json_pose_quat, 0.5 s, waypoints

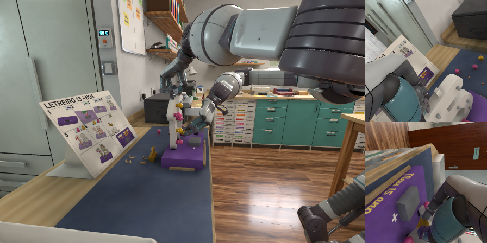R 755 -9 107, 77 10 -63, -12 99 0, 5, tips 22 40 153, 24 75 155, 9 56 78. L 819 -24 249, 1 0 -100, -91 42 -1, 0, tips 30 -54 100, 26 -60 154, 8 -55 93. Base. Camera 683 716 354, 12 -96 -27, -99 -13 0
{"right": {"position": [0.755, -0.009, 0.107], "rotation": [0.431, -0.055, 0.900, 0.028], "gripper": 0.005, "thumb": [0.022, 0.040, 0.153], "index": [0.024, 0.075, 0.155], "middle": [0.009, 0.056, 0.078]}, "left": {"position": [0.819, -0.024, 0.249], "rotation": [0.004, -0.538, 0.843, -0.003], "gripper": 0.000, "thumb": [0.030, -0.054, 0.100], "index": [0.026, -0.060, 0.154], "middle": [0.008, -0.055, 0.093]}, "base": [0.000, 0.000, 0.000]}

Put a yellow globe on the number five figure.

{"right": {"position": [0.761, -0.009, 0.107], "gripper": 0.000, "thumb": [0.023, 0.047, 0.151], "index": [0.025, 0.069, 0.153]}, "left": {"thumb": [0.030, -0.055, 0.100], "index": [0.026, -0.059, 0.153]}}
